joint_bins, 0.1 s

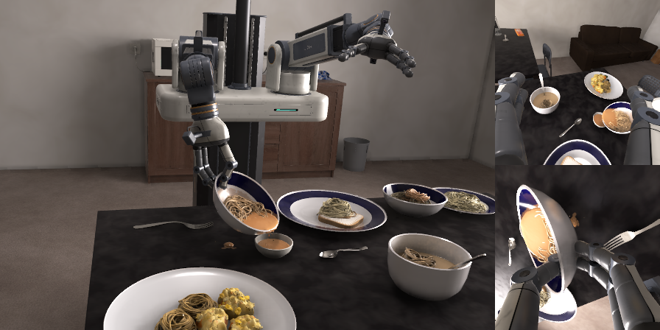R joints 9 89 178 12 -81 122, 684 -219 135, 17 19 -97, -64 -72 -25, 0, tips 0 -12 145, 12 3 145, -12 3 145. L joints 9 103 36 51 -47 43, 697 129 413, 85 -44 -29, -44 -89 9, 126, tips 0 75 145, 12 -74 147, -12 -74 147. Torso joints 634. Camera 1662 -424 483, -92 26 -29, 25 97 5

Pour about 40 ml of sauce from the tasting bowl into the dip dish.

131 126 125 135 132 124 0 128 128 128 128 128 128 128 128 128 128 128 128 128 128 128 255 128 128 128 128 128 128 128 128 128 128
